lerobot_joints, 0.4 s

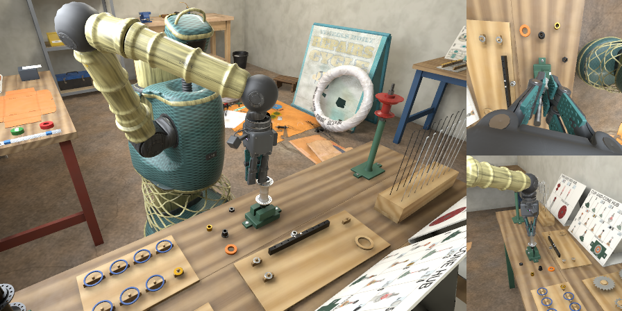R joints 164 24 27 106 -31 -71 148, 644 -190 162, 1 -1 -100, -90 43 -1, 8. Torso joints 275. Base. Camera 1081 -671 622, -63 58 -52, 67 74 0
{"j1.pos": 163.5, "j2.pos": 24.4, "j3.pos": 26.7, "j4.pos": 106.0, "j5.pos": -31.1, "j6.pos": -71.4, "j7.pos": 148.0, "grip.pos": 8, "t1.pos": 274.7, "forward.pos": 0.0, "left.pos": 0.0, "turn_left.pos": 0.0}

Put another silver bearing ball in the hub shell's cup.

{"j1.pos": 163.5, "j2.pos": 24.4, "j3.pos": 26.6, "j4.pos": 105.9, "j5.pos": -31.1, "j6.pos": -71.5, "j7.pos": 147.9, "grip.pos": 18, "t1.pos": 274.7, "forward.pos": 0.0, "left.pos": 0.0, "turn_left.pos": 0.0}
